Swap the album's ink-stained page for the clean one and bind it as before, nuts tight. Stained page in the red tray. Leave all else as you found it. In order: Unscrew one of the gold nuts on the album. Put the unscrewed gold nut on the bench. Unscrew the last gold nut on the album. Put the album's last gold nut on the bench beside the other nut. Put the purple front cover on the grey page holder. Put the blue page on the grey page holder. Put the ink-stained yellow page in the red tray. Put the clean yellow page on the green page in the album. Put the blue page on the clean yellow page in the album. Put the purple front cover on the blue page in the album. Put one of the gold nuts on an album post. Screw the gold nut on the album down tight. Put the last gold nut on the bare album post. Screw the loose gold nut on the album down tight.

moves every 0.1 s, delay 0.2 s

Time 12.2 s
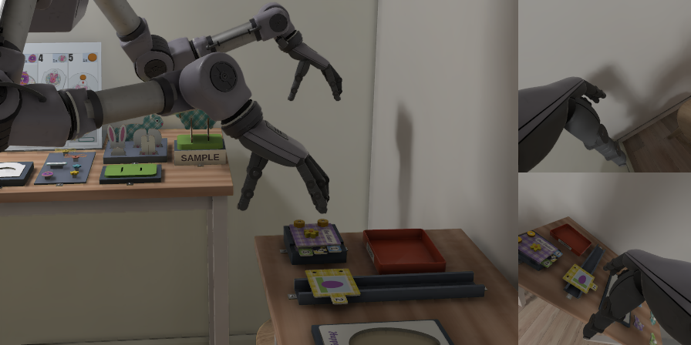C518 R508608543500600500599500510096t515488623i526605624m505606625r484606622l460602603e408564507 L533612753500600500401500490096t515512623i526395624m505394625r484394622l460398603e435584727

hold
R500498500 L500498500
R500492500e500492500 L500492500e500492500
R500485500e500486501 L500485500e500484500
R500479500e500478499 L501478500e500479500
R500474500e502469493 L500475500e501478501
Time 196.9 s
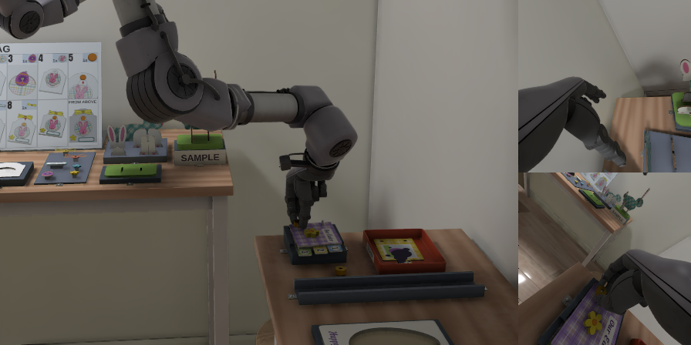C518 R518640608500600500477500597012t514535623i522563625m505559624r488541557l473538552e461564546 L426582782500600500427500431096t515512623i526395624m505394625r484394622l460398603e364554701

R499500500500522500500t504519493r500501499l500501499
R499500500500522499500t504517494i499488496m500494497
R499500500500522499500t504519493i499487496
R500500501500522500500
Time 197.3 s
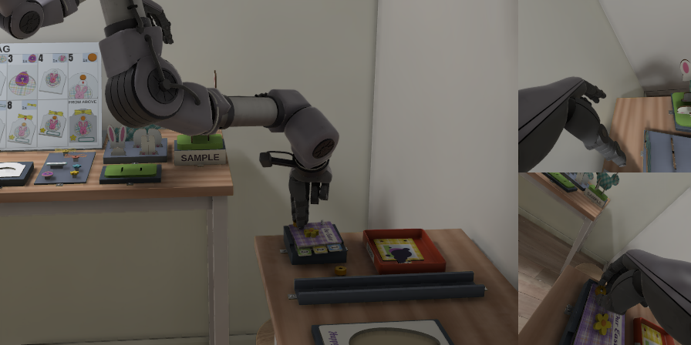C518 R518640608500600500510500599011t514535623i522563626m505558624r488543556l472540551e453565543 L426582782500600500427500431096t515512623i526395624m505394625r484394622l460398603e364554701

R500500501500522500500t504517494i499488496m500495498
R500500501500522499500t504519492i499487495m500494497
R499500500500522499500
R499500501500522500500t504519493
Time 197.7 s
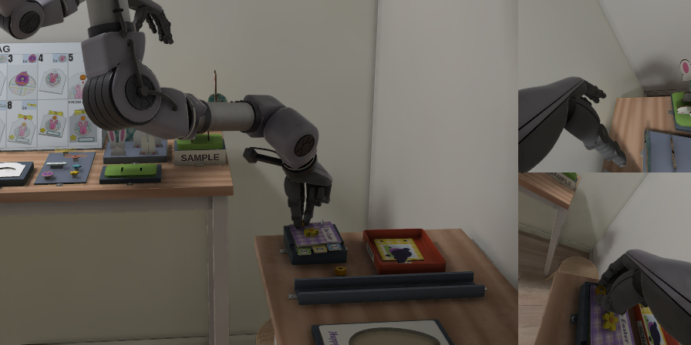C518 R518640608500600500541500591011t514535624i522563626m505558624r488543556l472540551e445567544 L426582782500600500427500431096t515512623i526395624m505394625r484394622l460398603e364554701

R499500501500522500500
R499500501499522500500
R499500501499522500500
R500500501500522500500
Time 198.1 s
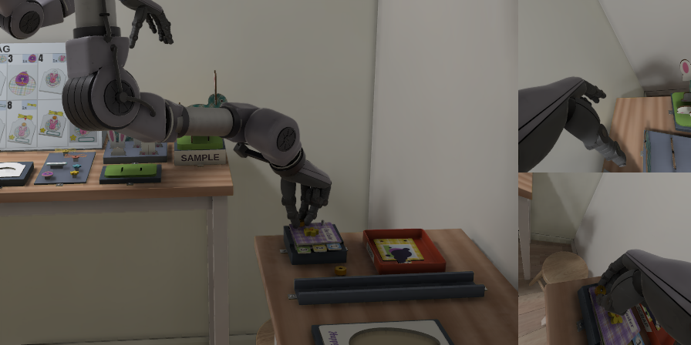C518 R518640608500600500569500573010t514535623i522563625m505558624r488543556l472540551e437569548 L426582781500600500427500431096t515512623i526395624m505394625r484394622l460398603e364554701

R500501501500519499500
Rt506519493m500496499
R499500501500503500500
hold
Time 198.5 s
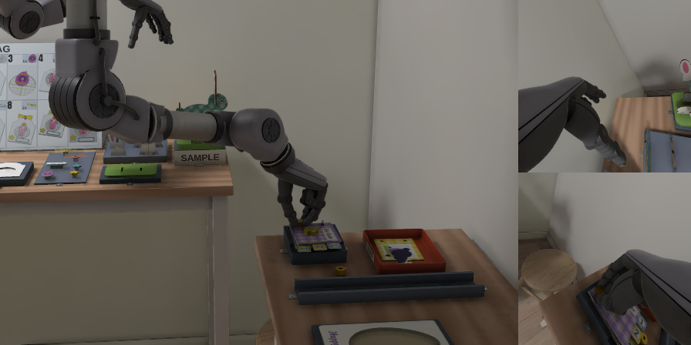C518 R518640608501600500586500551010t513535623i522563625m505557623r488543556l472540551e432569553 L426582781500600500427500431096t515512623i526395624m505394625r484394622l460398603e364554701

hold
R500500501500503500500
R500500501500507500500
R500500501500511500500
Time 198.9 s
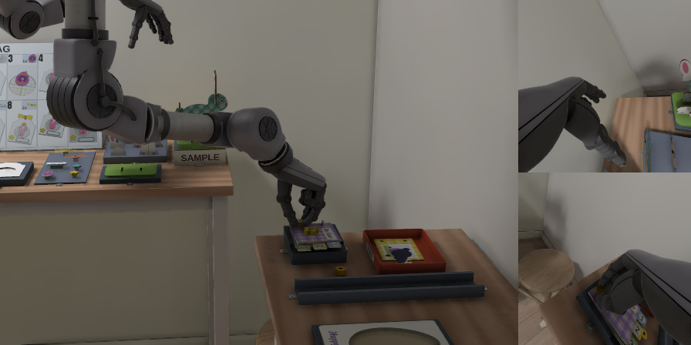C518 R518640608500600500587500549010t514535623i522563625m505556624r488543556l472540551e432569553 L426582781500600500427500431096t515512623i526395624m505394625r484394622l460398603e364554701

R500500501500515500500
R500500501500517500500
R500500502500516500500
R500500501500510500500
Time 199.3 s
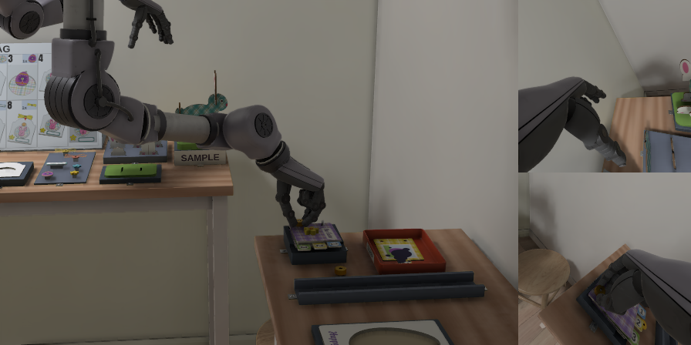C518 R518640608500600500594500533010t514535623i522563625m505556624r488543556l472540551e430570557 L426582781500600500427500431096t515512623i526395624m505394625r484394622l460398603e364554701

hold
Rt507519493i499485495m500498499
R501500501
hold
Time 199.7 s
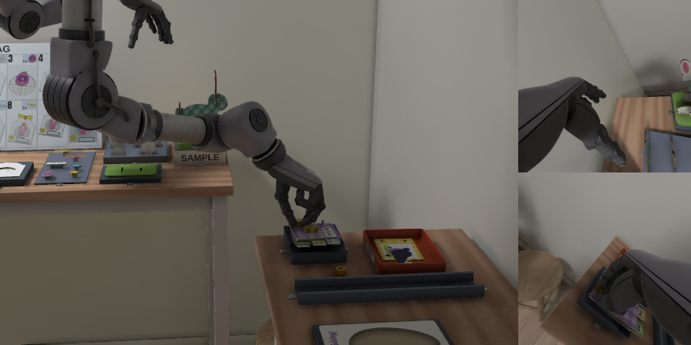C518 R518640609500600500598500521009t514535623i522563625m505556624r488543556l472540551e429570559 L426582781500600500427500431096t515512623i526395624m505394625r484394622l460398603e364554701

hold
R501501501500504500500
R501501501500507500500
R501500501500510500500
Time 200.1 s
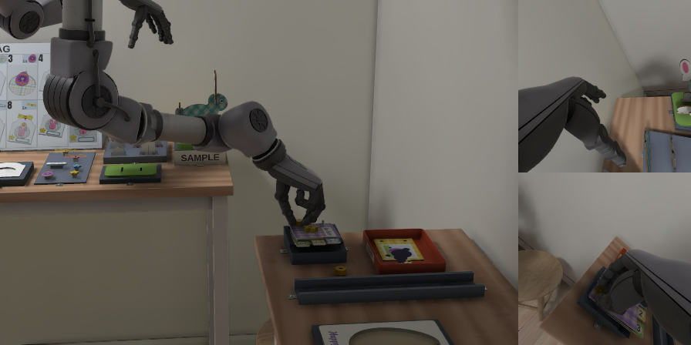C518 R518640609500600500598500521010t515535623i522563625m505556623r488543556l472540551e429570559 L426582781500600500427500431096t515512623i526395624m505394625r484394622l460398603e364554701

R501500501500511500500
R501500501500512500500
R501500501500511500500
R501500501500507500500
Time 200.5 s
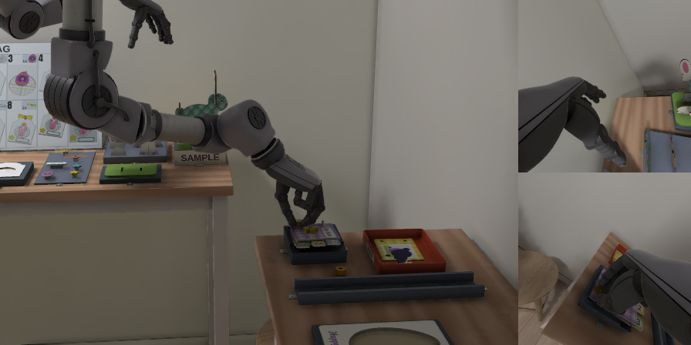C518 R518640609500600500600500507010t515535623i522563625m505556623r488543556l472540551e429570562 L426582781500600500427500431096t515512623i526395624m505394625r484394622l460398603e364554701

hold
Rm500499500
hold
hold
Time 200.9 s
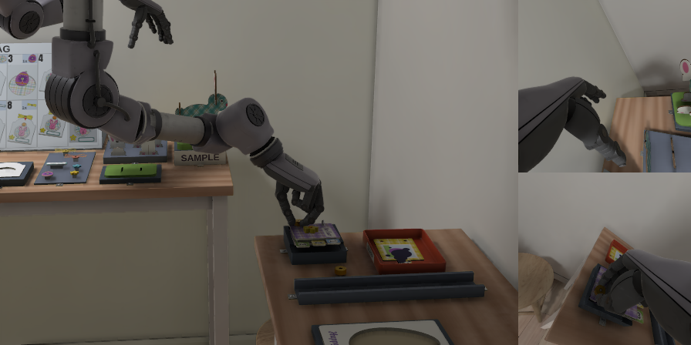C518 R517640609500600500600500499010t515535623i522563625m505556623r488543556l472540551e429570563 L426582781500600500427500431096t515512623i526395624m505394625r484394622l460398603e364554701

R501500501500504500500
R501500501500508500500
R502500501500514500500
R502500501500519500500
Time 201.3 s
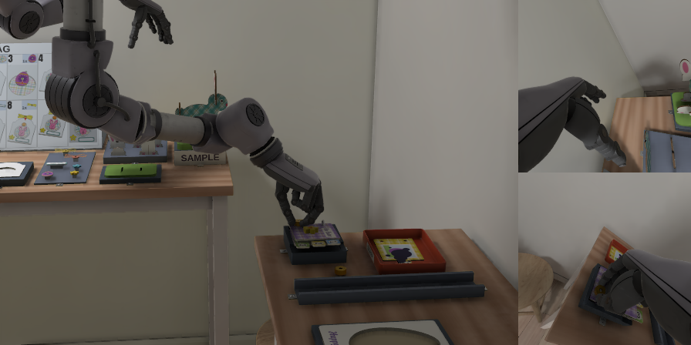C518 R517640609500600500600500495010t515535623i522563625m505556624r488543556l472540551e429570565 L426582781500600500427500431096t515512623i526395624m505394625r484394622l460398603e364554701

R502500502499521500500
R502500501499522500500
R502500501500523500500
R502500502500521500500
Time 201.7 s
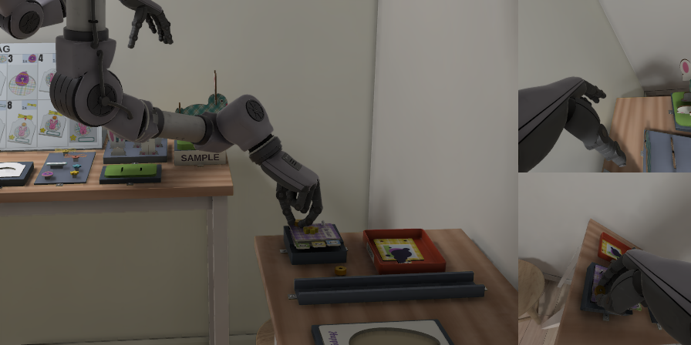C518 R517640609500600500595500469010t514534624i522562625m505556624r488543556l472540551e430571571 L426582781500600500427500431096t515512623i526395624m505394625r484394622l460398603e364554701

R502500502500513500500
Rt508521492m500501500
hold
hold
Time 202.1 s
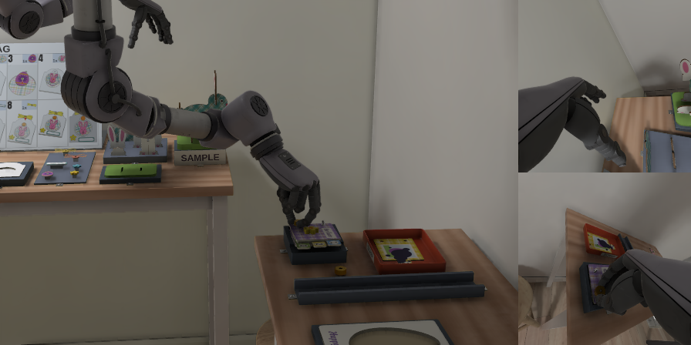C518 R517640609500600500585500448010t515534624i522562625m505556624r488543556l472540551e432571575 L426582782500600500427500431096t515512623i526395624m505394625r484394622l460398603e364554701

hold
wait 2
R502500501500504500500
R503500501500508500500
R503501501500513500500
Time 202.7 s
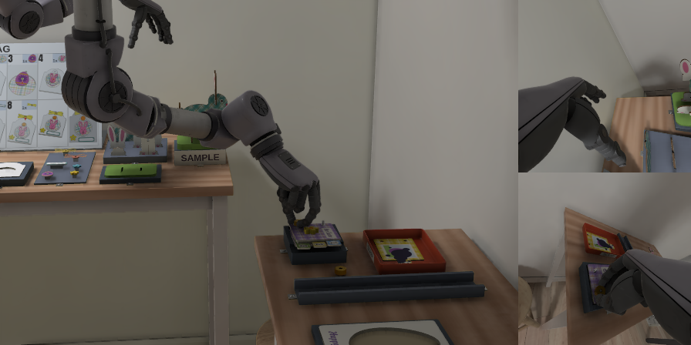C518 R517640609500600500584500446011t515534624i522562625m505557624r488543556l472540551e433571576 L426582781500600500427500431096t515512623i526395624m505394625r484394622l460398603e364554701

R502501501500519500500
R503500501500522500500
R503500501500522500500
R503500501500522500500m500497500
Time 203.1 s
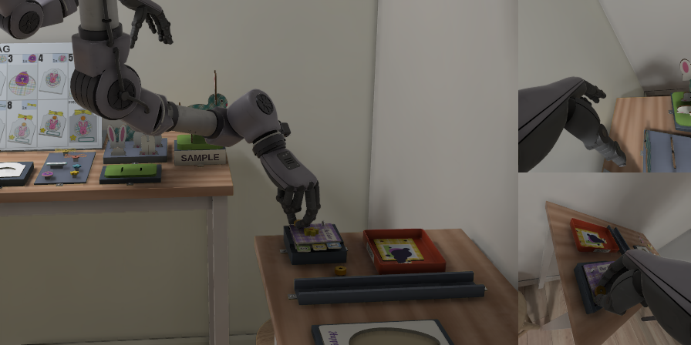C518 R517640609500600500568500427011t515534624i522562625m505558624r488543556l472540551e437570581 L426582782500600500427500431096t515512623i526395624m505394625r484394622l460398603e364554701

R503499501500521500500
R503499500500513500500
R503500500500505500500
hold
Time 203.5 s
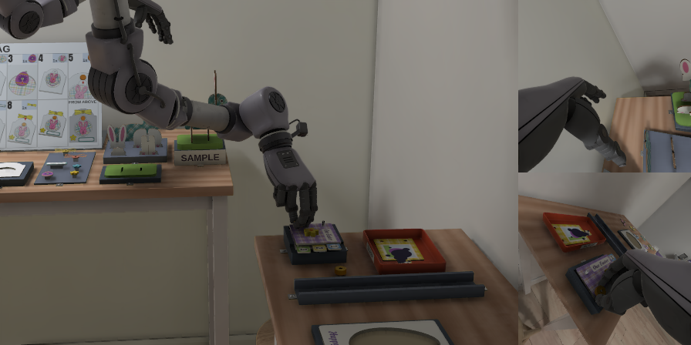C518 R517640609500600500547500412011t514534624i522562625m505558625r488543556l472540551e442569586 L426582782500600500427500431096t515512623i526395624m505394625r484394622l460398603e364554701

hold
R501500500
hold
hold
hold
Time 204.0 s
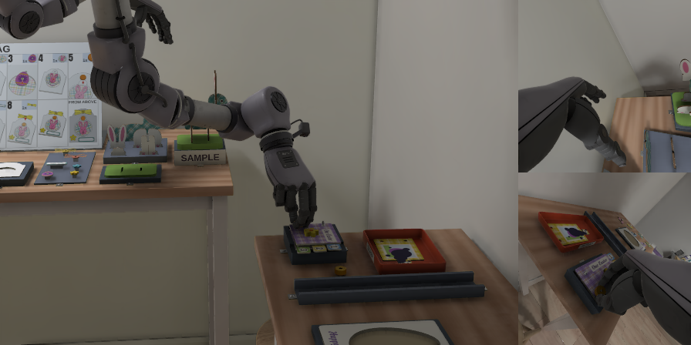C518 R517640609500600500546500411011t514534624i522562625m505558625r488543556l472540551e442569586 L426582782500600500427500431096t515512623i526395624m505394625r484394622l460398603e364554701

R500500500t509521492m500497498
hold
R501500500
hold
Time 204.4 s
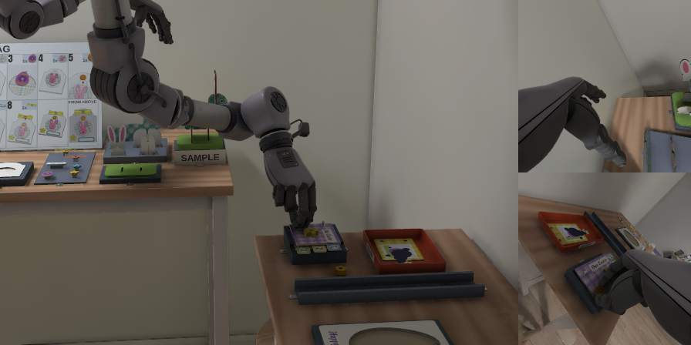C518 R517640609500600500546500411011t516534624i522563625m505557624r488543556l472540551e442569586 L426582782500600500427500431096t515512623i526395624m505394625r484394622l460398603e364554701

Rt505520492m500499499
Rt502510497i499493498m500499500
Rt500499500i500500501m500499500
Ri500501500m500501500
hold
Rt501500500i500501500m500501500
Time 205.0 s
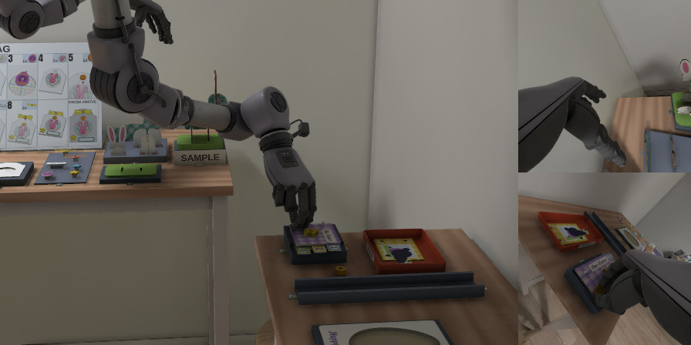C518 R517640609500600500546500411013t516533624i522564626m505557625r488543556l472540551e442569586 L426582782500600500427500431096t515512623i526395624m505394625r484394622l460398603e364554701

Rt501499500i500502500m500502500
Rt501495500i501506500m500506500r500500501l500500501
Rt500491500i501509500m500512500r500499505l500499504
Rt499492500i501506500l501497505
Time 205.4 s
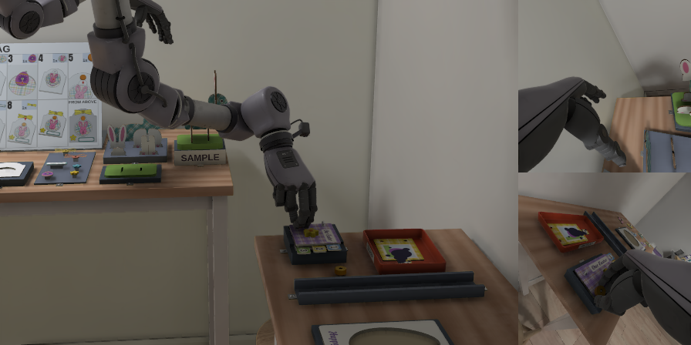C518 R517640609500600500546500411017t516531624i522565626m505560625r488543556l472540551e442569586 L426582782500600500427500431096t515512623i526395624m505394625r484394622l460398603e364554701

Rt499496500i500502500m500506501r500499505l501498506
Rt499499500i500499500r500499505l500499505
Rr500499505
Rr500499504
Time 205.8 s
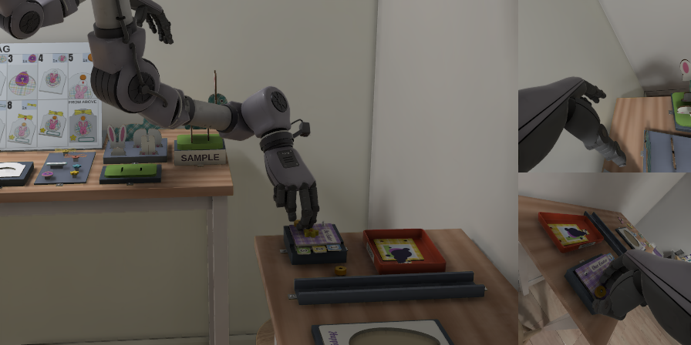C518 R517640609500600500546500411033t516523624i523572626m505571625r488541561l473537557e442569586 L426582782500600500427500431096t515512623i526395624m505394625r484394622l460398603e364554701

hold
hold
R502500501500488500500t500502500i500497500m500497500
R503500501500475500500t500501500i500499500m500499500
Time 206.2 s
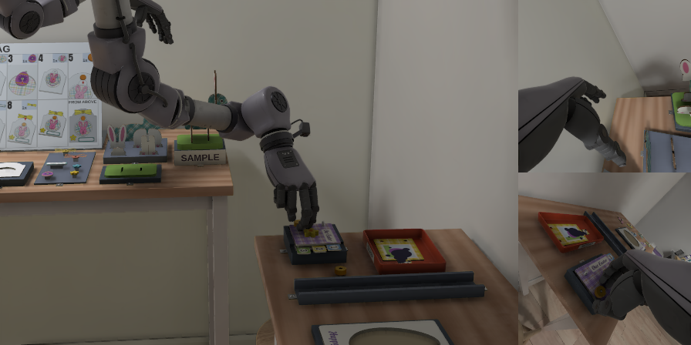C518 R517640609500600500546500411033t515523624i523571626m505571625r489540566l473538559e442569586 L426582782500600500427500431096t515512623i526395624m505394625r484394622l460398603e364554701

R501500500500468500500t500505499i500497499m500497499r500500499
R501500499500465499500t500510498i500495499m500495498r500500497l500500497
R501500499500463499500t500502500i500497500m500497500r500499500l500500501
R500500500501463500500t500502501i499495501m500495501r500500501l500500501
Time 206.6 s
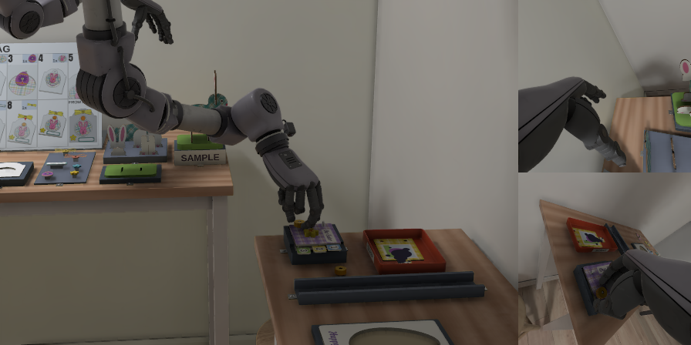C518 R518640609500600499579500439024t515528623i522568625m505567625r489540565l473538558e435571578 L426582782500600500427500431096t515512623i526395624m505394625r484394622l460398603e364554701

R500500500501465500500t500495501m500497501
R501500499500471500500i500495500m500495500
R500500500500483500500t499500500i500498500m500499500
R500500500501494499500t500507499i500497499m500498499r500500499
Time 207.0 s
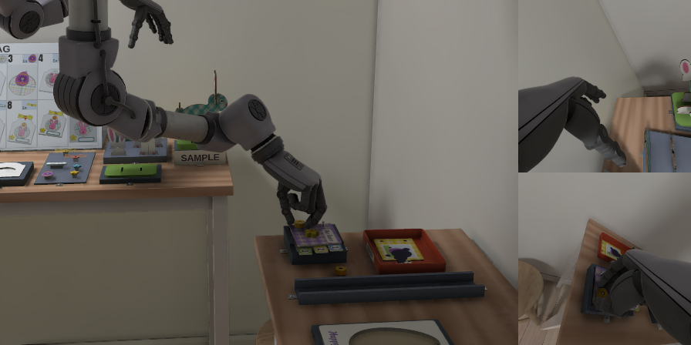C518 R518640609500600499599500485021t515527624i522563626m505562625r489540566l473538559e430571567 L426582781500600500427500431096t515512623i526395624m505394625r484394622l460398603e364554701

Rt500501500i500498500m500499500r500500501
R500500500500500500500t500502500i500497500m500497500r500500501
Rt500503500i500498500m500499500r500500501
Rt501509498i500496498m500497498r500500497l500500498
